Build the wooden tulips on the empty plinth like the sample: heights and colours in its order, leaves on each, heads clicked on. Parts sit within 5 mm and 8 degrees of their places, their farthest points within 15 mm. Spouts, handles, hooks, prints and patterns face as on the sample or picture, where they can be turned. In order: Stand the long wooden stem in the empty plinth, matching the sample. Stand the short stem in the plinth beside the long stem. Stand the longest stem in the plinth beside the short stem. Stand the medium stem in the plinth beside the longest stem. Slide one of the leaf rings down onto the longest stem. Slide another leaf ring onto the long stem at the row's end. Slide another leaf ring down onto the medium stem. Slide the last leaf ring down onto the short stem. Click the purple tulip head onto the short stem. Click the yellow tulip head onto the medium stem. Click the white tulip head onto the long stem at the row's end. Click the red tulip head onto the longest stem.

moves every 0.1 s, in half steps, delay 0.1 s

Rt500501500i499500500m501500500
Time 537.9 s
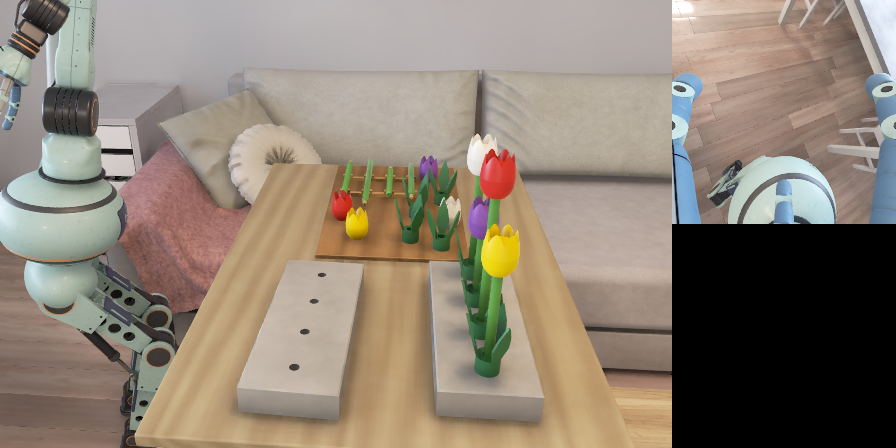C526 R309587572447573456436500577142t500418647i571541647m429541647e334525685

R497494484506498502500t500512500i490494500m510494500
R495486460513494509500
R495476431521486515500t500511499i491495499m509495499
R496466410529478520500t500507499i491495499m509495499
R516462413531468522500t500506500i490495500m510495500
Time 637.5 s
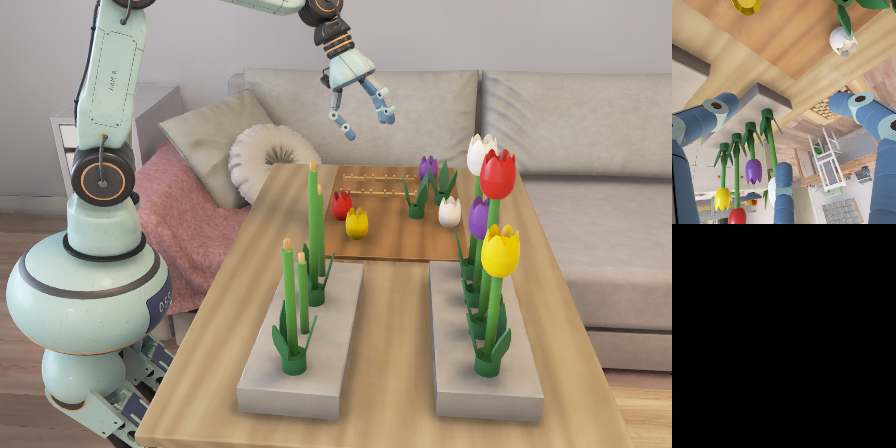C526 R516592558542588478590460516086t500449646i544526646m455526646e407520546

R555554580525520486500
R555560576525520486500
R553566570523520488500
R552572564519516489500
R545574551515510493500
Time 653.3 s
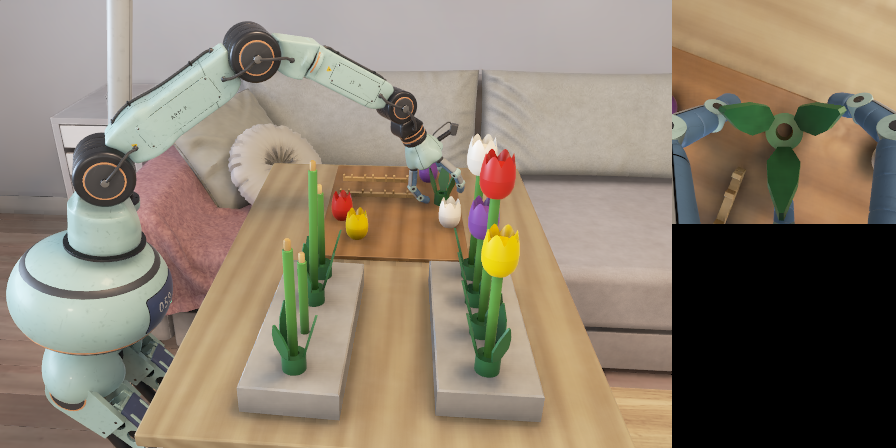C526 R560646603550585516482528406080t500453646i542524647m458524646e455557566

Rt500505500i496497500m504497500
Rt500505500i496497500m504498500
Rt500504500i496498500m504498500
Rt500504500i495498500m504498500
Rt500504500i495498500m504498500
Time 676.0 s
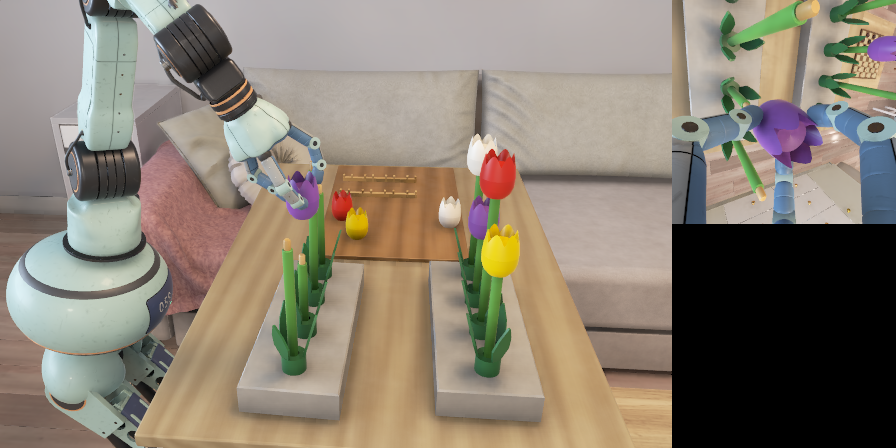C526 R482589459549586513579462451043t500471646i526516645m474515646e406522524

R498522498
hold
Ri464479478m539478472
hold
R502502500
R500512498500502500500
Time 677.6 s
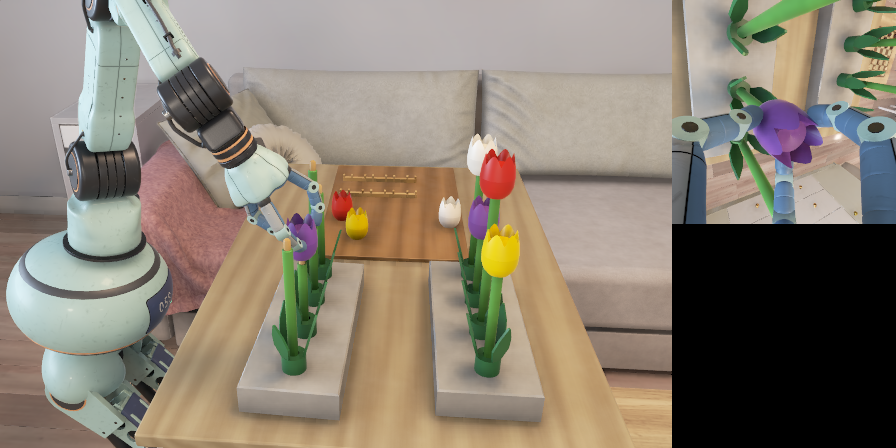C526 R482602458549586512578462451043t500471645i526516645m474515646e408523522

R498516504
R500516504
R500514502
hold
R500508500
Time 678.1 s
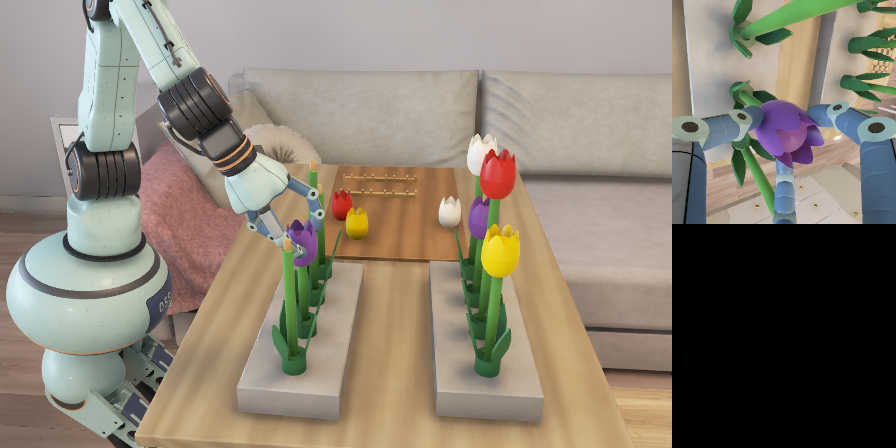C526 R481605458549586512578462451043t500472645i526516645m475516646e408523521

hold
R500508500500500500500
hold
hold
R502506498
R502502500t499523490i471483486m531481481
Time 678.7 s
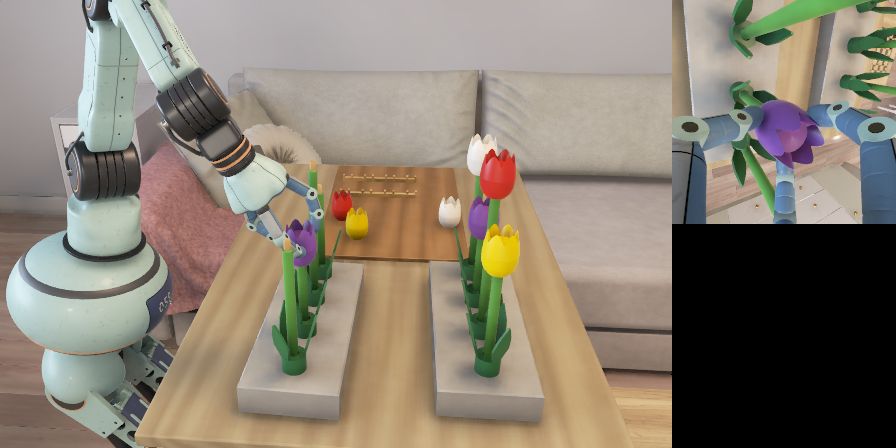C526 R481605459550586512578461451043t500472645i526516645m475516646e408523522

Rt500508497i489494497m512493496
Rt500499500i501500500m500501500
Rt500497500i502501500m498502500
Rt500495500i503502500m496502500
Rt500492500i505503500m493502500
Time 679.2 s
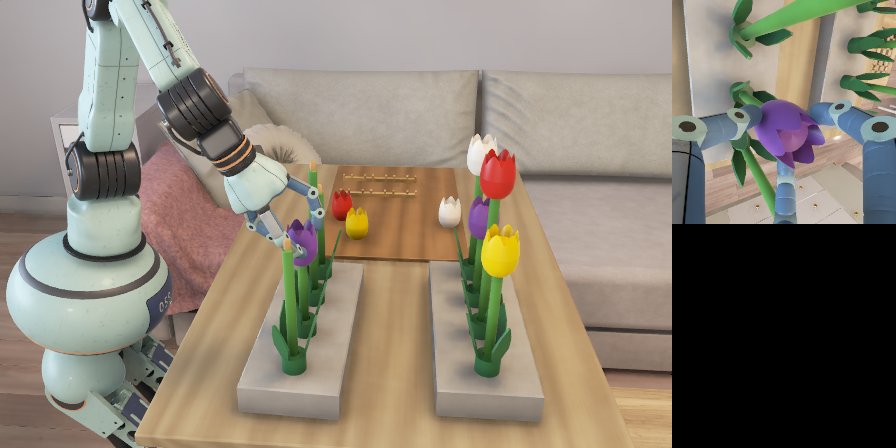C526 R481605459550586512578462451049t500469645i529518646m473518646e408523522

Rt500492501i506503501m493502501
Rt500495501i503501501m496501501
hold
R500498498
R498496498t500497500i502501500m497501500
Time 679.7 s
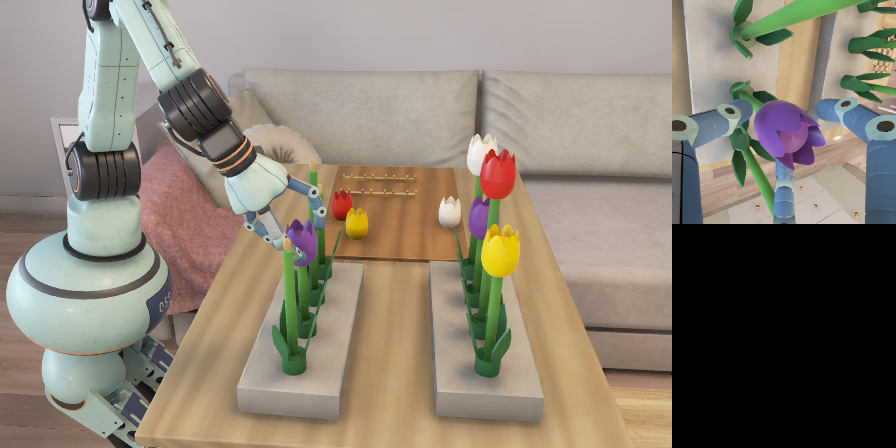C526 R481605459549586512578462451062t500461646i534520647m466520647e408523522

R496488500
R492476499
R488460499
R486446501
R495428518498502500500
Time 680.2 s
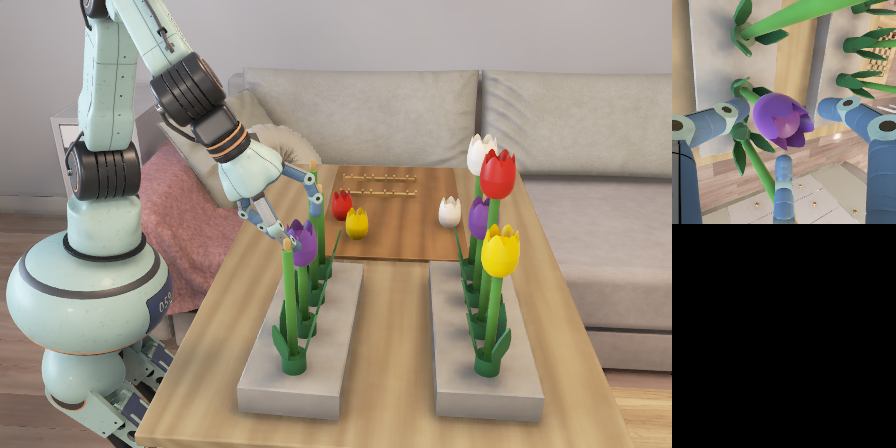C526 R479597458550586511578462451067t500458646i536521647m464521647e406522524

R505416540496502502500
R518418565494502502500
R527432580494502502500
R532448588492504501500
R534462595492504501500
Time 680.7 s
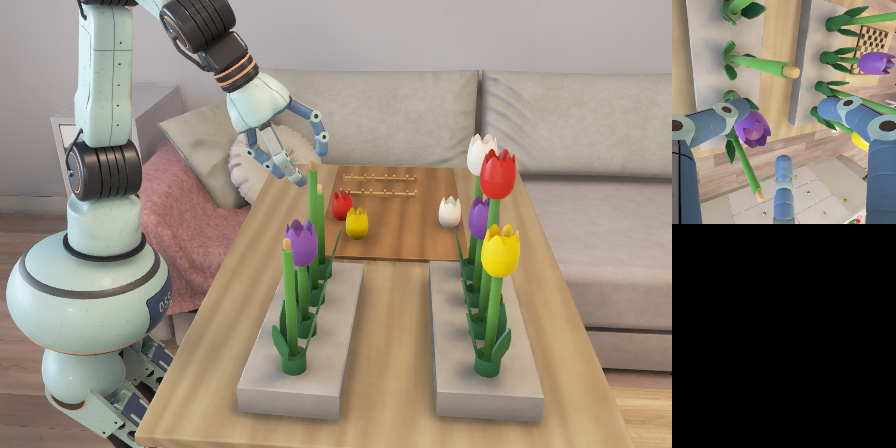C526 R483579473549587506577460451067t500458646i536521647m464521647e400518536

R531478598492504501500
R531488604492502501500
R529500606492502501500
R527510606492504501500
R525522604492504501500
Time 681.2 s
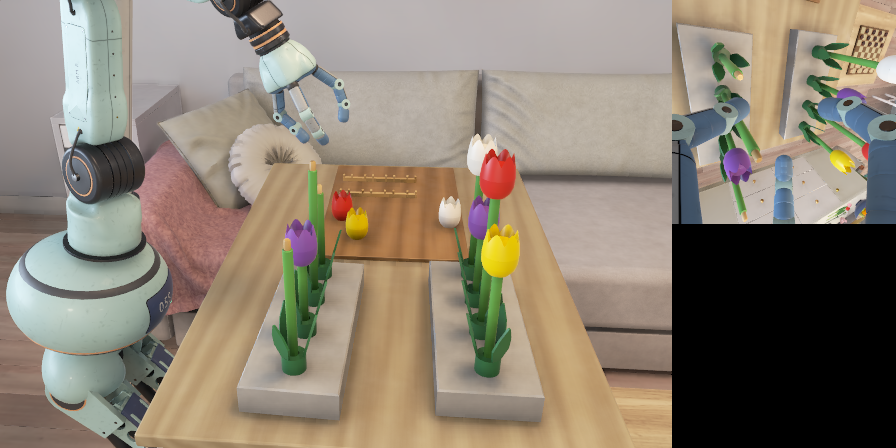C526 R491575500547588496576457452067t500458646i536521647m464521647e388516547

R523530604492502503500
R521538602492502503500
R517546597492504501500
R514552595492504501500
R512558591492504501500
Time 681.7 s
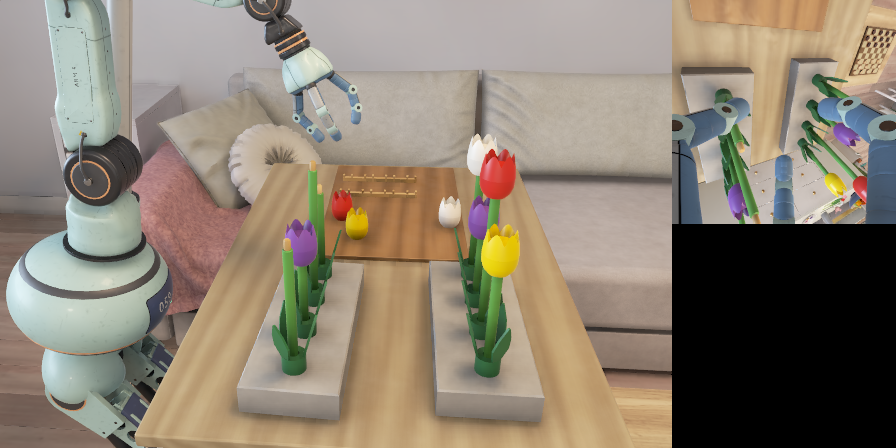C526 R496585528545588486575454453067t500458646i536521647m464521647e382516544

R512564587494504502500
R510566583494502502500
R508574581492502503500
R507580577492504503500
R509586569494504502500
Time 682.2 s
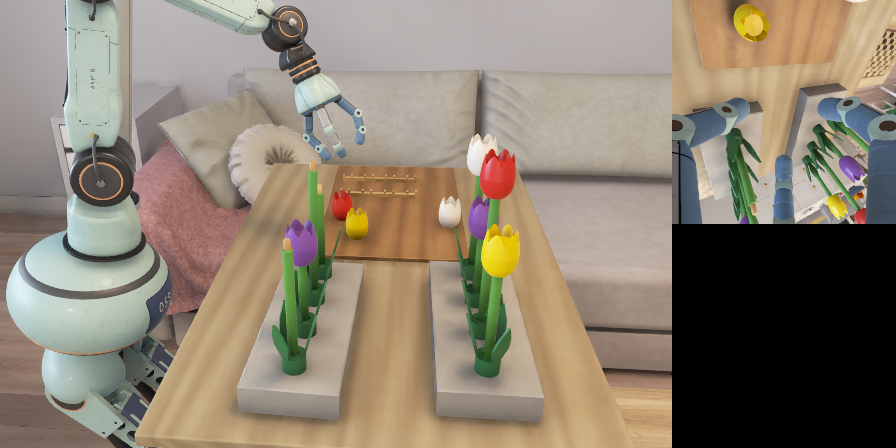C526 R499603550543588477575452455067t500458646i536521647m464521647e392517542

R508588559494502502500
R509584545
R510578531498502500500
R509562515
R508542503
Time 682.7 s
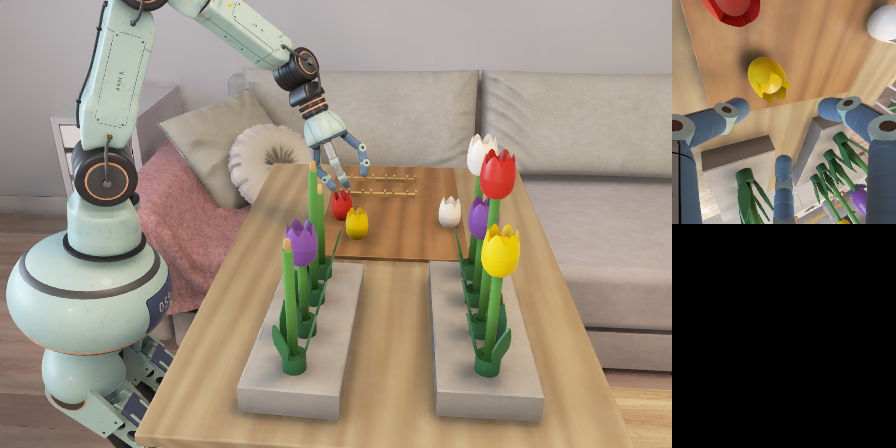C526 R502625563541587472574450455067t500458646i536521647m464521647e410521549

R504520498
R500506498
hold
hold
R504514496
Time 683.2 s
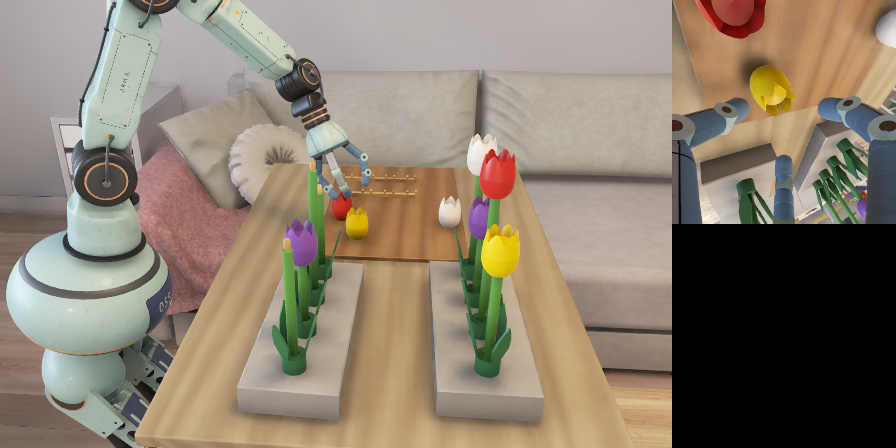C526 R502629563542587472574450455067t500458646i536521647m464521647e414522551

R506532494502498500500
R511550493
R515560491
R515556491
R511544493
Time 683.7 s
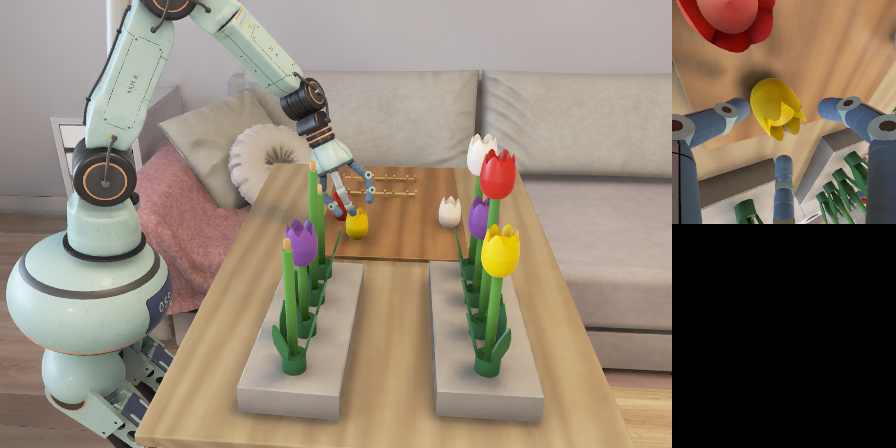C526 R505641561541587473575451455067t500458646i536521647m464521647e420525552

R506530494
R504520496
R502510498
hold
hold
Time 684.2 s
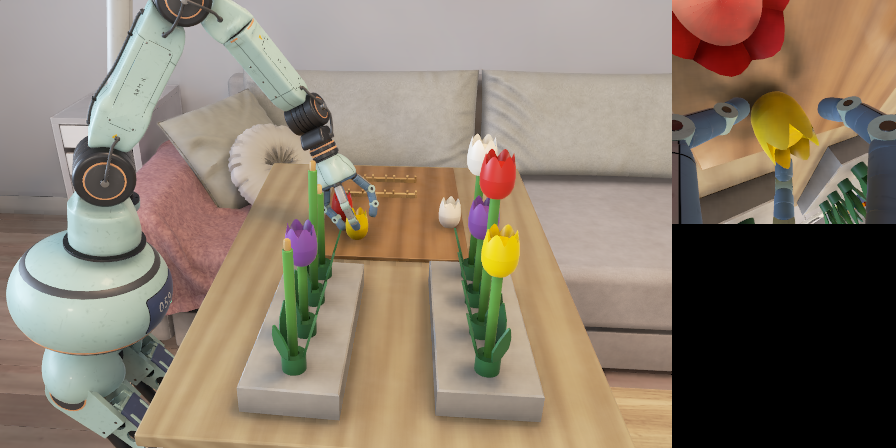C526 R507647560542587474575451455067t500458646i536521647m464521647e426529554

Rt500505500i496497500m505497500
hold
Ri496497500
Rt500504500i495498500m505497500
Rt500504500i495498500m505497500
Rt500504500i495498500m505497500
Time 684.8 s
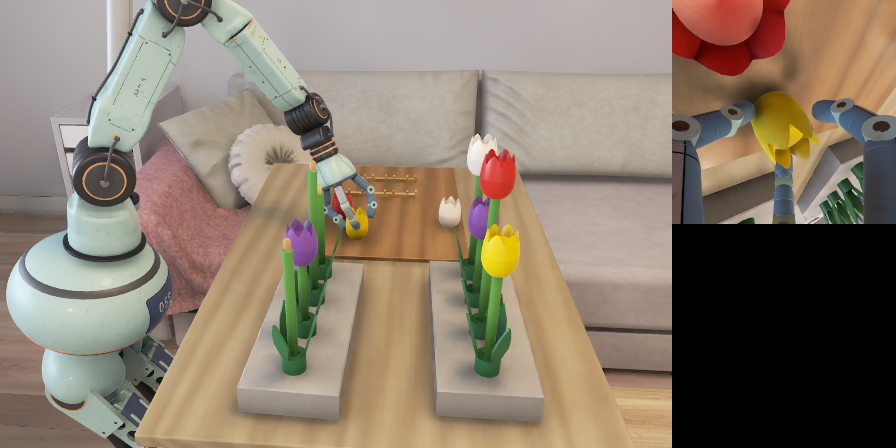C526 R507647560542587474575451455055t500464646i531518647m470517647e426529554

Rt500504500i496497500m505497500
Rt500504500i496497500m505497500
Rt500505499i493496498m508496498
Rt500518493i477487489m523487488
Rt500529486i464479476m536479475
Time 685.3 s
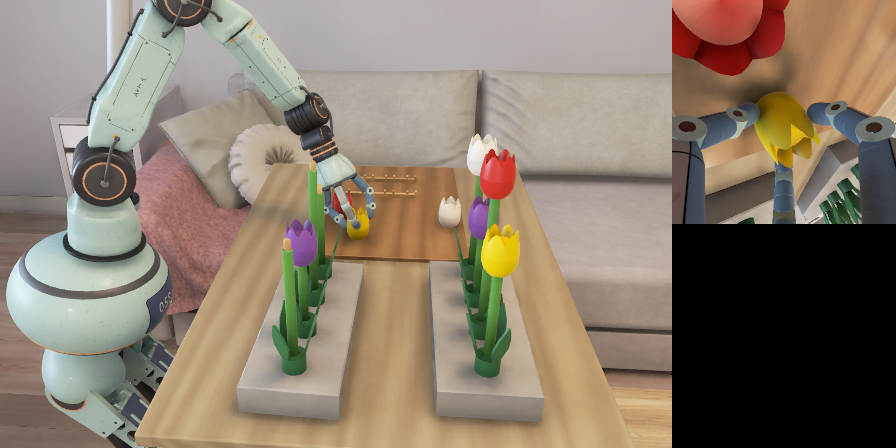C526 R507647560542587474575451455046t500468647i527516647m474515647e426529554

Rt500533483i460478472m539477471
Ri461479473m538478473
R500490500
R500476500t500531484m537478474
R500444498
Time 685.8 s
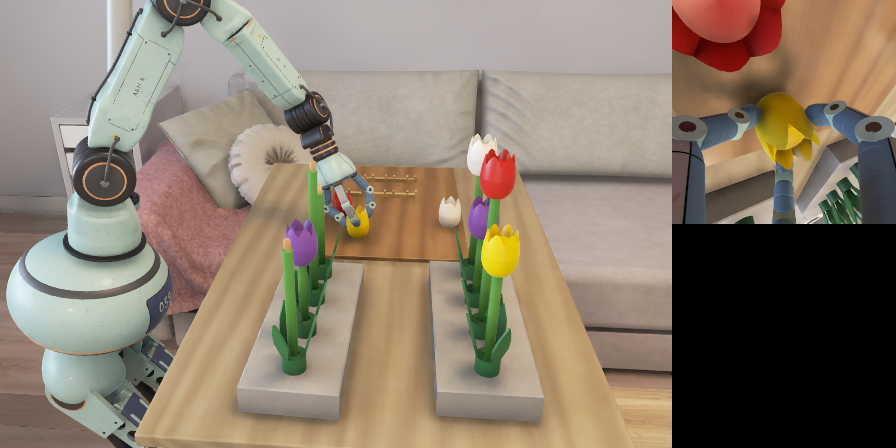C526 R507645560542587474575451455042t500470645i526514645m476514645e425528554

R498418494
R497420490
R497436490
R498464494
hold
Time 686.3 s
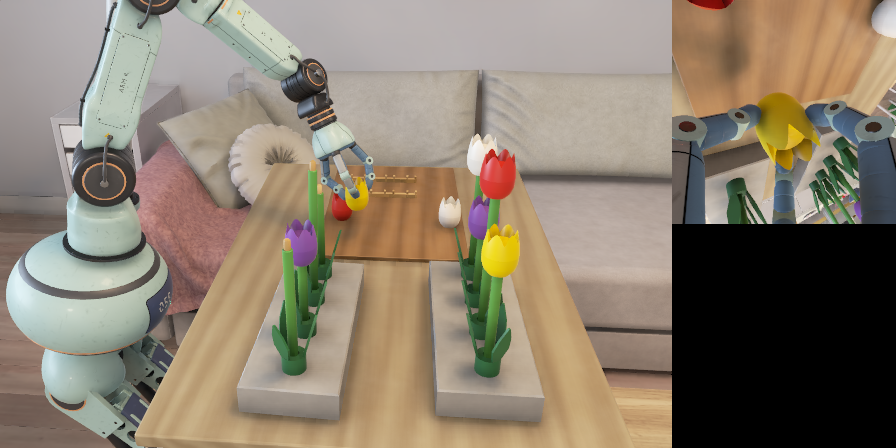C526 R506627558542587474575451455042t500470645i526514645m476514646e414522549

hold
hold
R498480496
R495456486500502500500
R488438465502506500500
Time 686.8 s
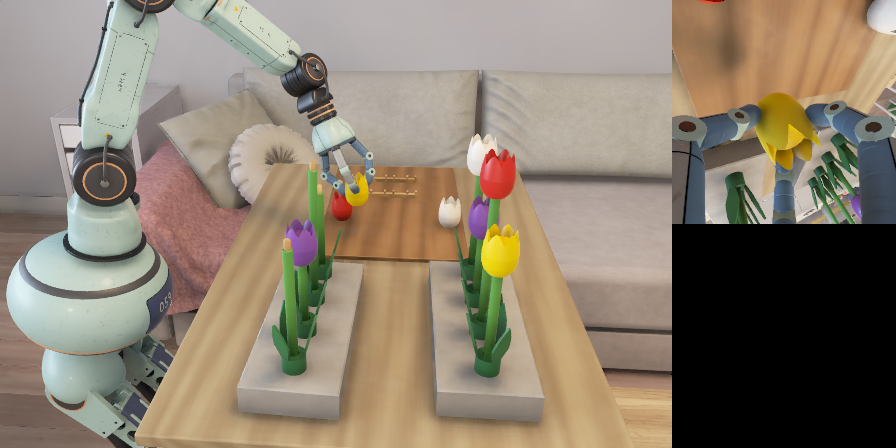C526 R506624557542587473575451455042t500470645i526514645m476514646e413522549

R484426447502510502500
R479422432502512502500i461480474
R475426424502514502500
R475430420502514502500
R475432420502514502500
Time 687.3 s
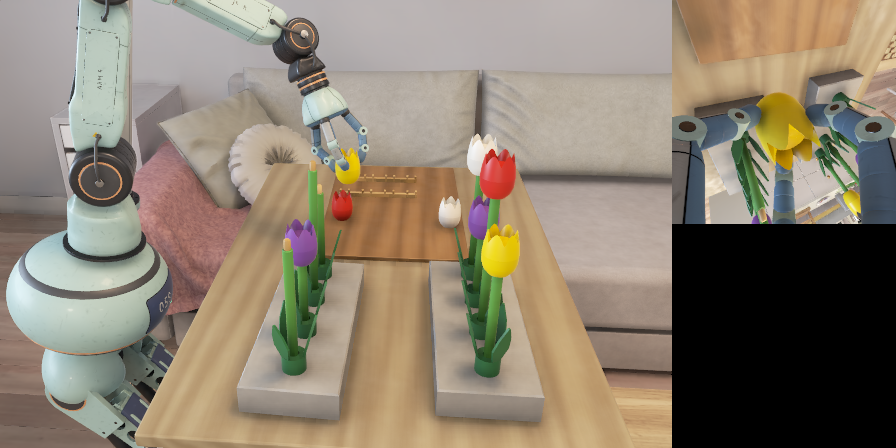C526 R500605540538588472570453447042t500470645i526514645m476514646e399518543

R474434418502514502500
R472434414502514502500
R472438412502514502500
R472444412502514502500
R474458418500512502500
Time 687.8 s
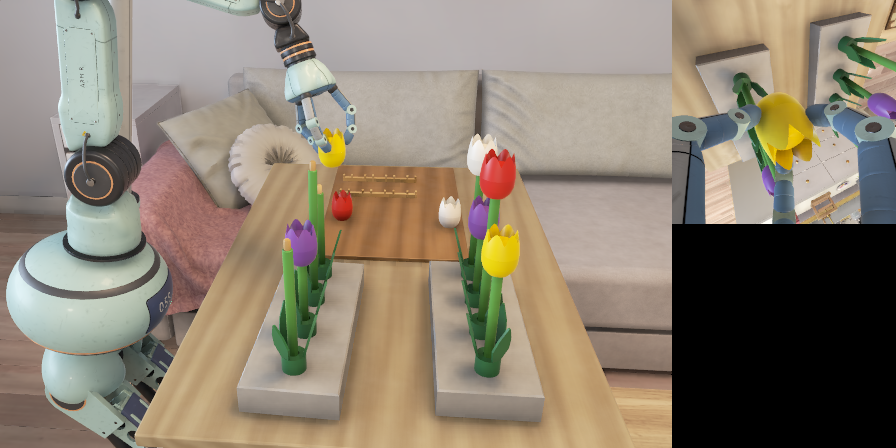C526 R492586515532590470563456436042t500470645i526514645m476514646e387516544

R477474426498508502500
R483500451
R494520476500502500500
R498518494500502500500
R500508500
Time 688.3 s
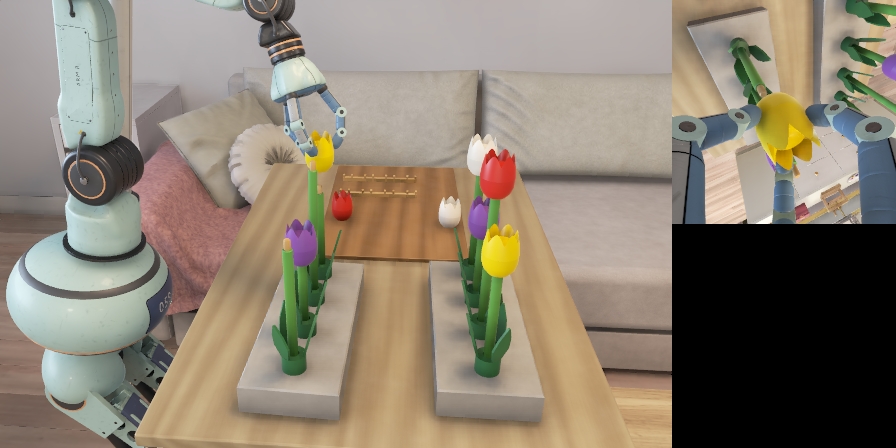C526 R488585504530590469561457434042t500470645i526514645m476514646e386516545

hold
hold
R498510500
R498518498500498502500
R498520498
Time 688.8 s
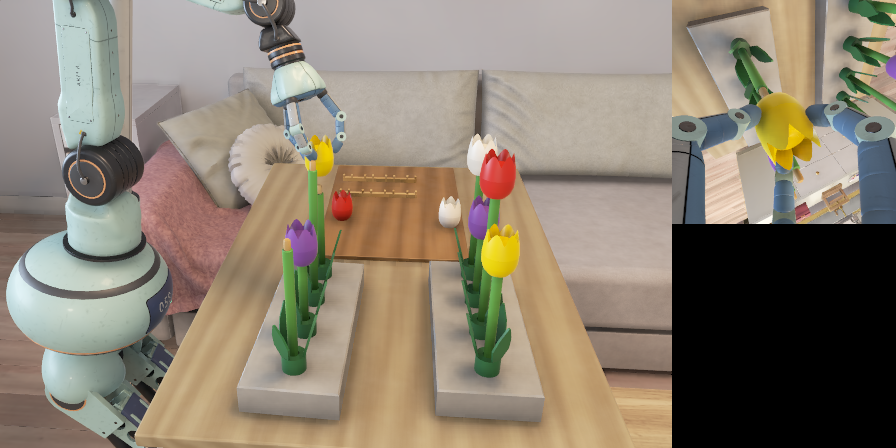C526 R488587504530590468561457434042t500470645i526514645m476514646e386516545

R498520500
R498518500i460481474
R500514500
R500514500
R500514500
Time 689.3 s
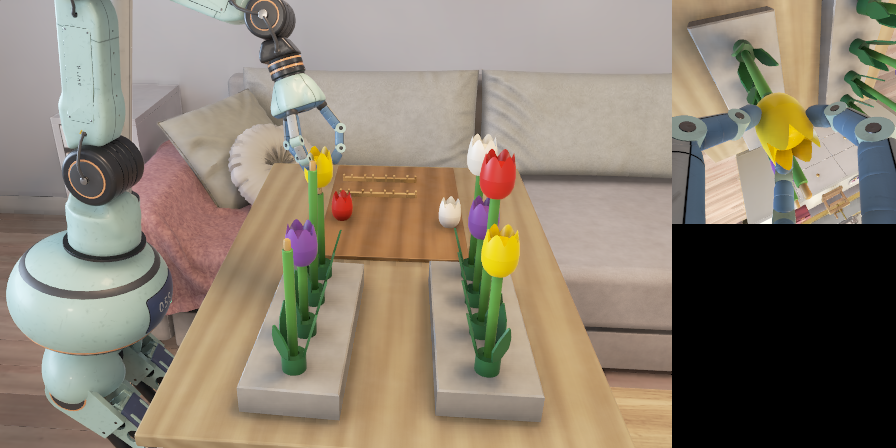C526 R488592503530590469562457434042t500470645i525515645m475514646e387516545

R500516498
R500518498
R500516498
R500514498
R500510500
